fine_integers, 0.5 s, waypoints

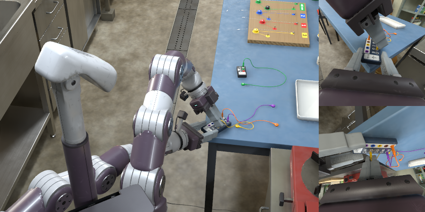R 293 -588 42, -55 -33 -76, 52 -86 0, 4. L 305 -552 16, 18 -95 -25, -98 -19 0, 49. Camera -773 171 1216, 68 -34 -65, -46 -89 -2
29341,-58832,4247,26869,7467,-9804,445,30462,-55198,1649,15476,-12765,12029,4939

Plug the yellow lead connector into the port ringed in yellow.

31197,-59678,6424,27271,6691,-9972,46,30298,-54908,-796,15960,-13096,11660,3946
